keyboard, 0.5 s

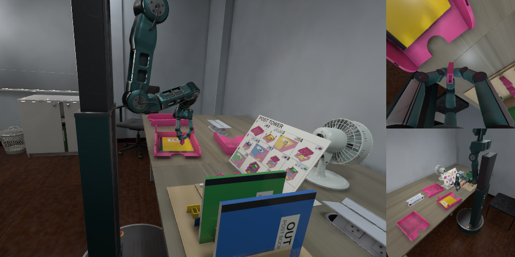R -35 321 968, 3 99 -11, 54 -11 -83, 11, tips 0 -14 154, 11 6 152, -13 8 153. Base. Camera 1211, 2 27 96, 100 -7 0

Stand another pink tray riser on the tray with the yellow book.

> a116 r1 w45 i4 q29 j4 x11
